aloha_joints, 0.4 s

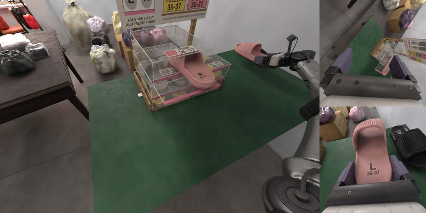R joints 49 90 -51 34 -30 45 -67, 383 -937 96, 89 -24 -38, -26 -97 0, 82. L joints 129 38 -76 87 104 -91 86, 505 168 444, 55 -33 -76, 30 -77 56, 94. Torso joints 53. Base. Head -36 52. Camera 221 -45 452, 50 -36 -79, -59 -81 0
[2.247, 0.669, -1.319, 1.523, 1.814, -1.590, 1.508, 1.00, 0.856, 1.573, -0.888, 0.601, -0.525, 0.784, -1.171, 0.87, 0.053, 0.000, 0.000, 0.000, -0.628, 0.906]

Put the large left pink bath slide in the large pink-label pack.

[2.247, 0.668, -1.319, 1.523, 1.814, -1.590, 1.509, 1.00, 0.890, 1.564, -0.850, 0.588, -0.604, 0.807, -1.140, 0.77, 0.053, 0.000, 0.000, 0.000, -0.628, 0.909]
